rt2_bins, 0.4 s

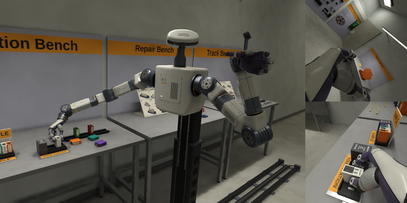R 553 -554 71, 10 56 -82, 99 -12 3, 18, tips 17 31 124, 26 63 125, 7 63 125, -10 43 56, -22 42 51. L 428 530 655, 100 -5 8, -5 -100 1, 96, tips 15 12 123, 21 -106 124, 4 -106 125, -13 -107 122, -28 -104 102. Camera 1144 797 654, -72 -66 -22, -68 73 4

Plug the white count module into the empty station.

0 128 128 123 127 126 131 248 128 128 128 127 126 127 128 128 128 128 128 128 128 128 128 125 130 127 128 127 128 0 128 128 128 128 128 128 128 128 128 128 128 128 128 128 128
